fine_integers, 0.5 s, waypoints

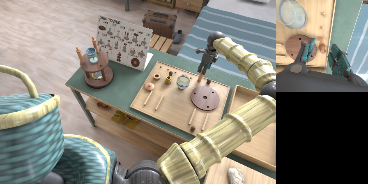R 783 -594 146, -1 0 -100, 79 -62 -1, 51. Camera 0 -215 1065, 54 3 -84, 3 -100 -2
78281,-59395,14638,-28196,-13680,137,5146

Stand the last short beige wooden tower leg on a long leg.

78267,-59492,11510,-28204,-13687,94,5146
